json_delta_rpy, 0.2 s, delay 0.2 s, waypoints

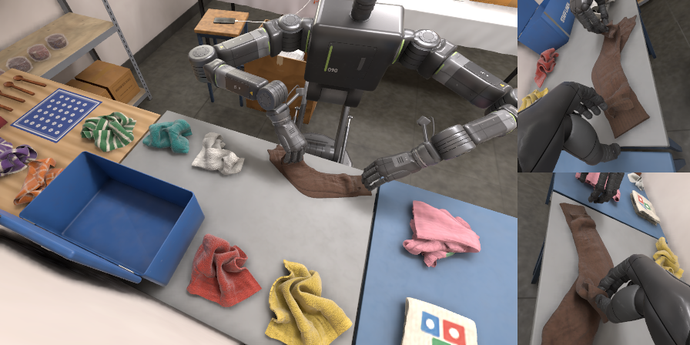R 448 -120 849, 0 0 -100, 60 80 0, 0, tips 16 45 121, 21 58 126, 4 56 125, -13 51 122, -27 53 109. L 478 160 851, 0 0 -100, -26 97 0, 55, tips 14 -12 125, 21 -82 125, 4 -82 126, -13 -82 122, -28 -85 109. Base. Camera 964 -108 1514, -53 -14 -84, -25 97 0

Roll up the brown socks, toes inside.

{"right": {"position": {"x": -3.3, "y": -3.4, "z": -0.3}, "rotation": {"roll": 0.0, "pitch": 0.1, "yaw": 0.0}, "thumb": {"thumb_x": 2.1, "thumb_y": 19.0, "thumb_z": -9.1}, "index": {"index_x": -0.8, "index_y": -16.9, "index_z": -7.0}, "middle": {"middle_x": 0.4, "middle_y": -5.8, "middle_z": -2.5}, "ring": {"ring_x": 0.0, "ring_y": -0.1, "ring_z": 0.0}, "little": {"little_x": -0.2, "little_y": 1.7, "little_z": 0.0}}, "left": {"position": {"x": 0.3, "y": 0.0, "z": 0.2}, "rotation": {"roll": 0.1, "pitch": 0.0, "yaw": -0.3}, "grip": 0.57, "thumb": {"thumb_x": 0.1, "thumb_y": 0.3, "thumb_z": 0.0}, "index": {"index_x": -0.1, "index_y": -0.4, "index_z": 0.0}, "middle": {"middle_x": 0.0, "middle_y": 0.2, "middle_z": 0.0}, "ring": {"ring_x": 0.0, "ring_y": -0.7, "ring_z": 0.0}, "little": {"little_x": 0.1, "little_y": -0.1, "little_z": 0.0}}, "base": {"forward": 0.3, "left": -0.6, "turn_left": 0.0}}
